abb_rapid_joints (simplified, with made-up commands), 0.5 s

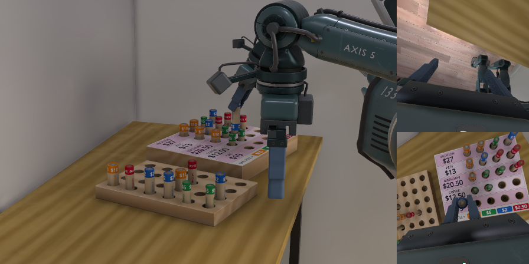R joints 114 72 -97 125 77 -92 -104, 438 -334 170, 44 -20 -88, -42 -91 0, 21. L joints 10 117 11 104 121 -102 18, 328 432 264, 0 0 -100, 0 -100 0, 110. Torso joints 260. Base. Camera 328 1312 583, 12 -95 -28, -99 -13 0
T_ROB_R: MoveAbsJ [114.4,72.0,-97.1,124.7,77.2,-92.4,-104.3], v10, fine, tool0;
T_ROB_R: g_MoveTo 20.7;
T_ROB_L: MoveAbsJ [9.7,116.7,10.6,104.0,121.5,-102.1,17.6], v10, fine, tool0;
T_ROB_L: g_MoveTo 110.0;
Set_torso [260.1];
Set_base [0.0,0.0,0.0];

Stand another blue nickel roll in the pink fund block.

T_ROB_R: MoveAbsJ [112.9,89.5,-94.6,120.4,74.3,-91.2,-122.0], v300, fine, tool0;
T_ROB_R: g_MoveTo 0.0;
T_ROB_L: MoveAbsJ [9.7,116.7,10.6,104.0,121.4,-102.1,17.6], v10, fine, tool0;
Set_base [-0.2,-0.1,0.0];
